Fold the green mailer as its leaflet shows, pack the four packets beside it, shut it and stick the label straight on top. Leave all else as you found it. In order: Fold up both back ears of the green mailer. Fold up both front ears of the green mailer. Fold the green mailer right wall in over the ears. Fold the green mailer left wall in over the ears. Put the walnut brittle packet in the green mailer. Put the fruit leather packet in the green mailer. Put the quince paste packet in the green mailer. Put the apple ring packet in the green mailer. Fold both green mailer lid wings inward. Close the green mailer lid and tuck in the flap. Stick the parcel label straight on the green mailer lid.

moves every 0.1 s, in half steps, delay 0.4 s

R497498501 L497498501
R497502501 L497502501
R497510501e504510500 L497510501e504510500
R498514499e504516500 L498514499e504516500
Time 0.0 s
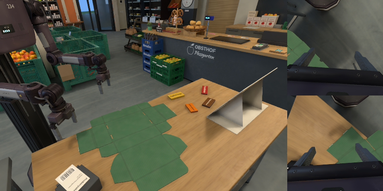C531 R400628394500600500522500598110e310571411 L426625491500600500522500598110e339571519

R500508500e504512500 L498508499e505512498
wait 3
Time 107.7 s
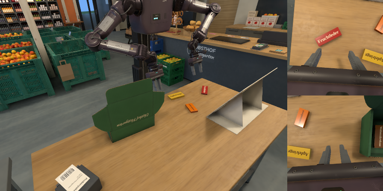C531 R519620474522593470420500441024e424542488 L600620534522593470420500440074e635516603

R597522510498522499540 L533522509500552500500e495494530
R593522509498520499538 L531520508498552499500
R593520509500520500500 L529520509500550500500
R593520509500520500500 L529520509500550500500
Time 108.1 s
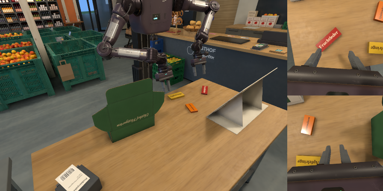C531 R537624475518593468413500451030e438556492 L606624535512593465406500467074e634513609

R595520510500520500500 L531522508500552500500
R587518509499520497500 L529520509500548500500e501506492
R552510505499512497500 L515510506500528500500e500508496
R513502501 L501502503
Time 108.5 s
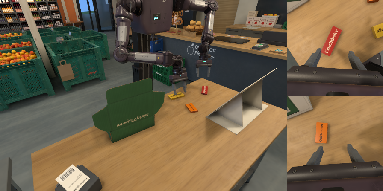C531 R559629477512593465406500466074e461565493 L613629536498593463400500506074e634511614

hold
hold
hold
hold
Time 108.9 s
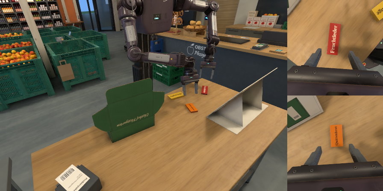C531 R574633478508593463403499477075e481565494 L619633538487593465406500533074e634512613

R502500501 L500500500
L498500499
hold
hold
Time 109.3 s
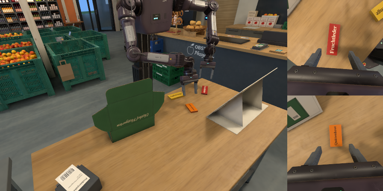C531 R573633478509593463403500477075e481565494 L618633537488593465406500533074e634512613

hold
hold
R500520485 L496522483500502500500
R500544472500502500500 L495544468500504500500
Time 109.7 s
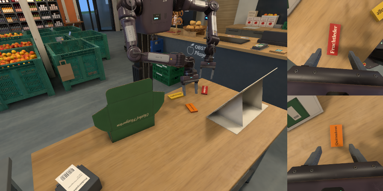C531 R574633478509593463403500477075e481565494 L619633537488593465406500533074e634512612

R499552465 L495550464500504500500
R500552468 L494550467501504498500
R500552474 L491552475
R499550480 L488552480
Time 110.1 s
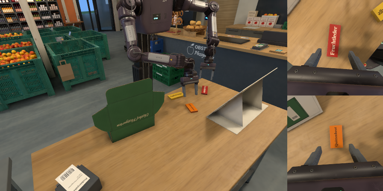C531 R574636476509593463403500477075e482565493 L618637535487593465406500534074e634514610

R501540487 L491540486498500499500
R502526490 L494526489
R498512495 L496510494
hold
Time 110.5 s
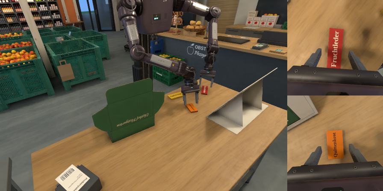C531 R574649469508593463403500478075e486563491 L617649528487593466407500536074e633522598

hold
L497498501
hold
hold
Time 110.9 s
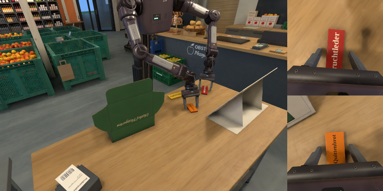C531 R575654467508593463403500478075e490562492 L616654526487593465407500536074e631527593

hold
R496496500
hold
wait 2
R497498501500500500460 L497498501500500500460
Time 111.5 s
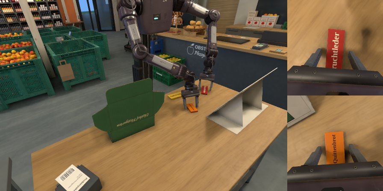C531 R575654467508593463403500478075e490562491 L616654526487593465407500536074e631527593

R499498502500500500460 L497498501500500500460
R499498502500500500460 L497498501500500500460
hold
R496500499500500500460 L498498499500500500462
R496500499500500500474
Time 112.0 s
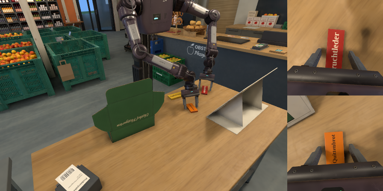C531 R575654467508593463403500478075e490562491 L616654526487593465407500536074e631527593

hold
hold
L497498501
hold
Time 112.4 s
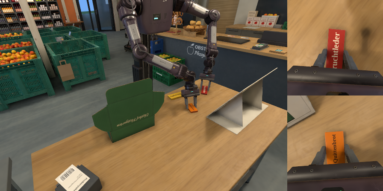C531 R575654467508593463403500478050e490562491 L616654526486593465407500536044e631527593

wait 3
R497454501e482506502 L497458501
R497408501 L497418501
R496388500501500498500 L498402499
R487394501 L496404500
R462408502500494500500 L497406501
R436428505499486502500 L498414499
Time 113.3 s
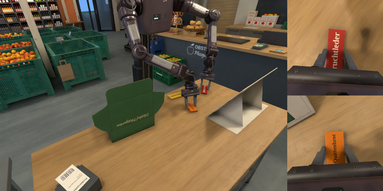C531 R575650467508593463403499478049e488563492 L616651526486593465407500536044e632525595

R413456507500482500500 L496446499
R399478505500480500500 L496482500
R394490507500478500500
R396494508500476500500
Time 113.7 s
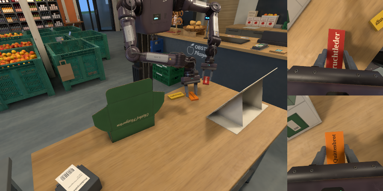C531 R571628468510593464403500475049e478565493 L616629526487593465407500536044e635513605

R395494510499476502500
R393494509500478500500
R395496510500478500500e392424479
R402496508500478500500e406414478
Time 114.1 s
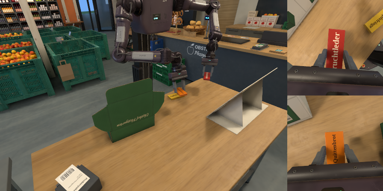C531 R550621469515593466408501461049e456566497 L616623526486593465407500536044e635511608

R439496508
R481498503500496500500
hold
R502500501
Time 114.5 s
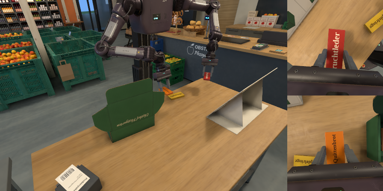C531 R528620471521593469416500445049e431552494 L616623526486593465407500536044e635511608

hold
hold
R495500502
R497500503 L497496503
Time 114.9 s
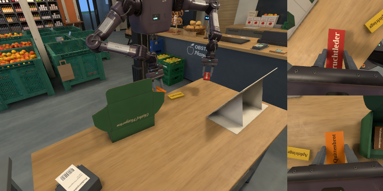C531 R520620472523593470420500440049e424545492 L616623526487593465407500536044e635511608

hold
hold
R497498501
hold
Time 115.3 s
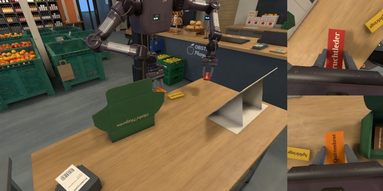C531 R520620472522593470420500440049e424545492 L616623526486593465407500536044e635511608

B500498500
B498492499
R497500501 B496483497
B494474495
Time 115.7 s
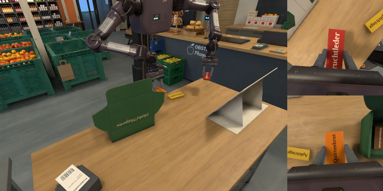C531 R520620472522593470420500440049e424545492 L616623526486593465407500536044e635511609

B493466494
B491459493
B489453492
B488447491
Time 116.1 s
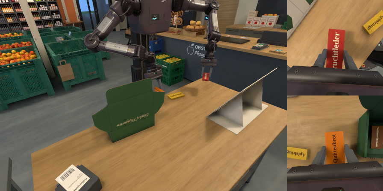C531 R516620471522593470419500441049e420545491 L612623524486593465407500537044e631511607

B487443491
L497498501 B487440490
B486437489
B486436489
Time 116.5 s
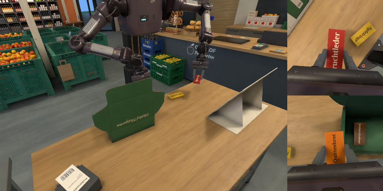C531 R494620462521593469418500443049e401544485 L592623513485593465408500539044e616511596

B486437489
B486439490
B486441490
B487445491
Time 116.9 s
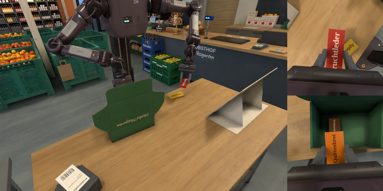C531 R465620451520593469416500445049e374545478 L564623499484593466409500542044e591511582

B489450492
B491457493
B492464493
B493471495
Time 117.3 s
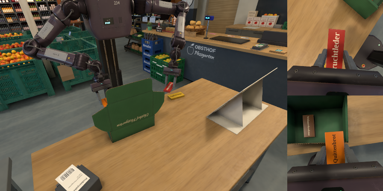C531 R435620442520593468415500448049e345545471 L536622486483593466410500545044e565511568

B495479497
B498488498
hold
hold
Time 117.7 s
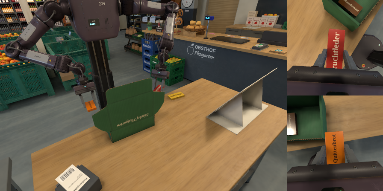C531 R415620435519593468414500450049e324545466 L516622478483593467412500547044e547511558

hold
hold
hold
hold
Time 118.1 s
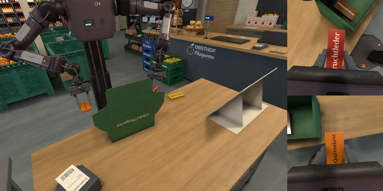C531 R410620434519593468413500450049e318545465 L512622476483593467412500547044e541511556

hold
hold
hold
hold
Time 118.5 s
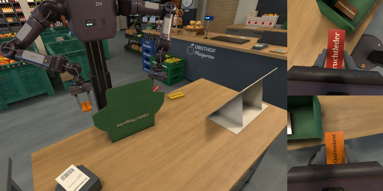C531 R411620434519593468413500450049e318545465 L513623476482593467412500547044e541511556

R543502495 L510496496500478500500
R588506490 L519494490500454500500
R608508489 L524496488500448500500
R610506490 L526496489500448500500
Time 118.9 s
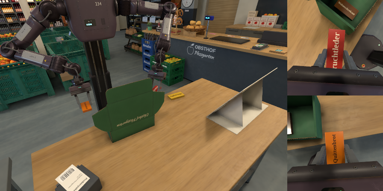C531 R411620434519593468413500450049e318545465 L512623476482593467412500547044e541511556

R607504491 L524494488498448499500
R602506491 L522494489498448499500
R601506489 L521494491500448500500
R594504490499498497500 L521492491500448500500
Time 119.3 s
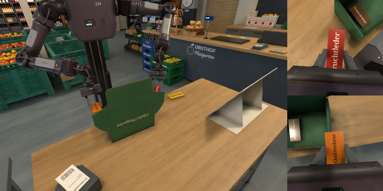C531 R429622432518593468413500450049e332557465 L517622474494593463401500517044e541511557

R556500494 L523494492501448498500
R516498498 L521494491501452498500e500506468
Re502504505 L510494496500470500500
R493498502
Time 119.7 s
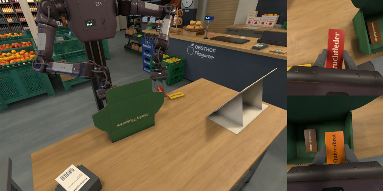C531 R453624429518593468413500450049e355565461 L523621471509593463403499476044e541513556

hold
hold
hold
hold
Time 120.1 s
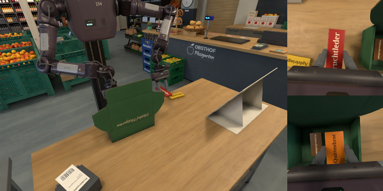C531 R458624428519593468414500449049e362565460 L526620469519593467413500450044e541514551

L496498499
R496498499 L496498499
hold
hold
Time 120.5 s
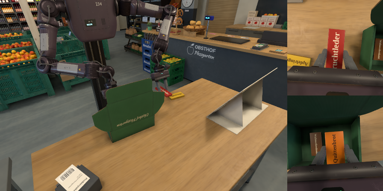C531 R458624428519593467414500449049e362565460 L527620470518593467413500450044e541514551

hold
R510528487500502500500
R521560474500504500500
R515572478500504500500 L498500499
R504576491
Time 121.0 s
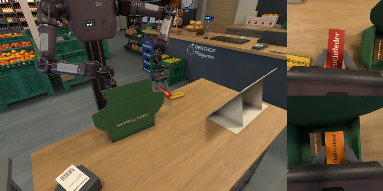C531 R458624428519593467414500449049e362565460 L526620469518593467413500450044e541514551

R499580497
R497576501
R497554501
R496532500
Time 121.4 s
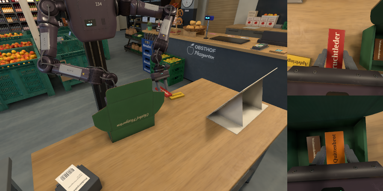C531 R461635424518593467413500452049e366563456 L527621469518593467413500450044e541515551

R497514501
hold
hold
hold
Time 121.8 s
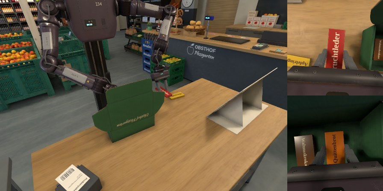C531 R461651423518593467412500452049e371562455 L526621469518593467413500450044e541515551

hold
hold
R497498503
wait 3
R497498501500500500520
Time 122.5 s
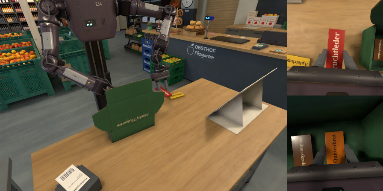C531 R462653423518593467413500452049e372562455 L526621469518593467413500450044e541515551

hold
hold
hold
hold
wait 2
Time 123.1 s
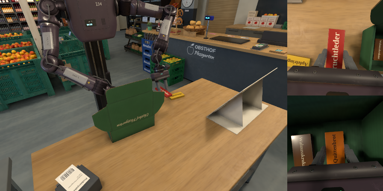C531 R461653424518593467412500452053e372562455 L526621469518593467413500450044e541515551

hold
R497454501 L480498490
R497408503e473500502 L461500478
R493392506e471506512 L452500475
R484400507 L450502474
R457416494 L437504464
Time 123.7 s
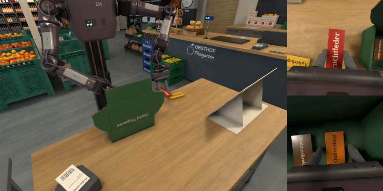C531 R461652424518593467413500452069e372562455 L526621469519593467413500450044e541515551

R428440480 L424504453
R410466466 L414504446
R402484459 L411504448501502498500e465528415
R399492456e432484508 L413504448e460526417
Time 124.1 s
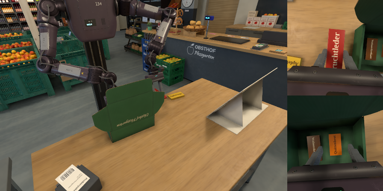C531 R459629425519593467413500451069e365563457 L516622463519593467413500450044e539518543

R401492456e435480507 L415504449e454528421
R403492457 L414504451
R405492458 L421504454500502500500
R405492458 L453502473
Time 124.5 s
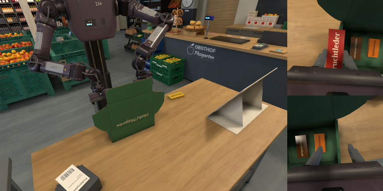C531 R440623417518593467413500451069e350562460 L497623451519593467413500451044e533524526

R410492460 L485498494
R446494479
R486496497e497500503
hold
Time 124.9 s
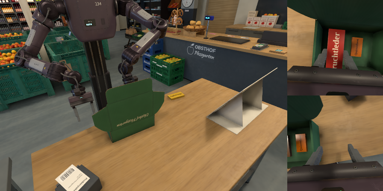C531 R418621407518593467413500451069e334556461 L480624440519593468413501452044e522530510

hold
hold
L497498501
L501510492
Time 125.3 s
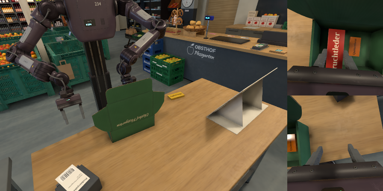C531 R408620403518593467413500452069e326550461 L479624440519593467413500451044e521531509

L508534475
L509552471
L507562481
L504566491
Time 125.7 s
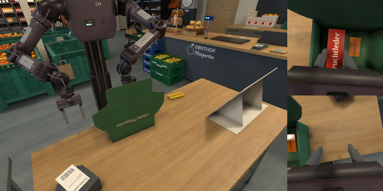C531 R408620403518593467413500452069e326550461 L479625440519593467413500452044e521531509

L501566498497500501500
L501556503
L502540505
L501522503
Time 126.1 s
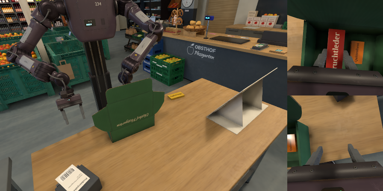C531 R409621403518593467413500452069e326550461 L481637434519593468413501451044e516535506

hold
hold
hold
hold
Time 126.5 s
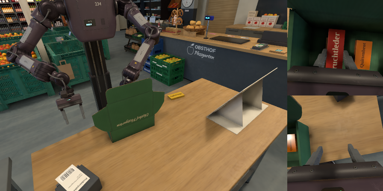C531 R408620403518593467413500452069e326550461 L481648434518593467413500451044e511540505

hold
L500498504
L502498505
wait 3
L501498503500500500520
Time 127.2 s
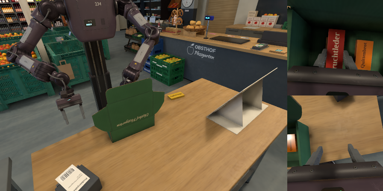C531 R408620403518593467413500452069e326550461 L481649434518593467413500451044e510540505

hold
hold
hold
hold
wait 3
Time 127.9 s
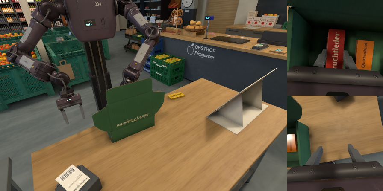C531 R409620403518593467413500452069e326550461 L481649434518593467413500451046e511540505

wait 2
L499450504500500500523
L499402508500498500500
L508392523500492500500e544458513
L520408542500484500500
L546444563500470500500
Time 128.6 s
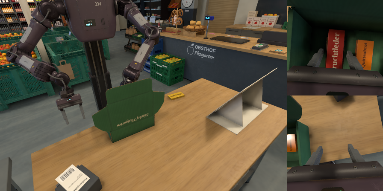C531 R408620403518593467413500452069e326550461 L481649434518593467413500451064e511540505

L572482580500456500500
L584504587502448501500
L588510587502446501500
L586510586501448498500
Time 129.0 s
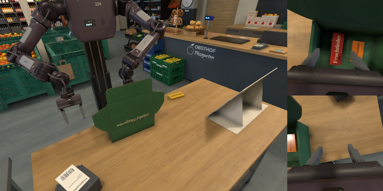C531 R409621403518593467413500452069e326551461 L483628439520593468416500446087e520532510

L584510587501448498500
L585510585500448500500
L583510584500448500500e520486553
L582510586500448500500
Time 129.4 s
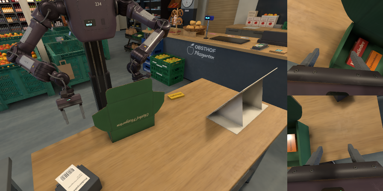C531 R409620403518593467413500452069e326551461 L500627456530593478441499419087e528533523

L582510586500448500500
L582510586500448500500
L581510584500450500500
L578510585502450501500
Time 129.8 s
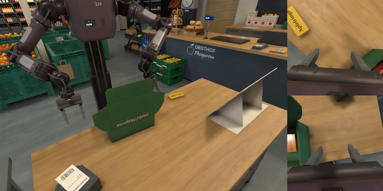C531 R409620403518593467413500452069e326550461 L519629475536593491478499403087e534531537

L572508578502452501500
L544504547501470498500
L513500516
L499498502
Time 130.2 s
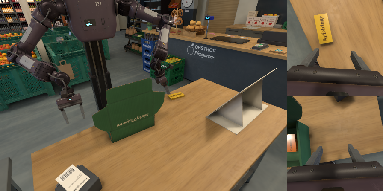C531 R409620403518593467413500452069e326550461 L538632493537593506518499402087e536528550

hold
hold
hold
L497500501
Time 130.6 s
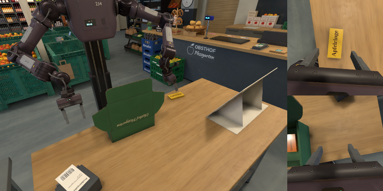C531 R409620403518593467413500452069e326550461 L548633504534593515540500408087e537526555

hold
hold
L498498499
hold
